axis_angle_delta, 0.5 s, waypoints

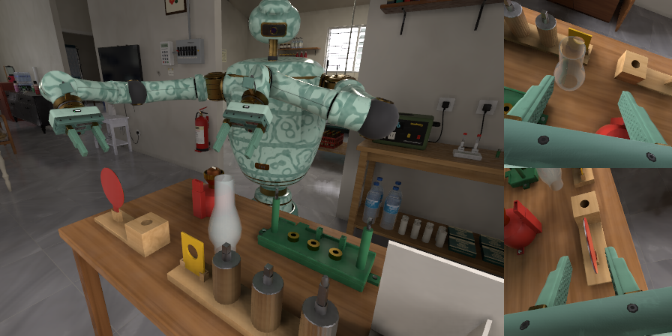R 605 -297 1005, 14 70 -70, 98 -20 0, 42. L 507 61 1029, 68 -8 -73, -10 -99 2, 79. Base. Camera 1016 337 1196, -86 -38 -35, -41 91 2

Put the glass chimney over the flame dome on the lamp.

right position: 0.0 0.0 0.0
left position: 3.9 3.1 -1.1; rotation: 0.11 -0.48 -0.87 6.9
base: 0.0 0.0 0.0
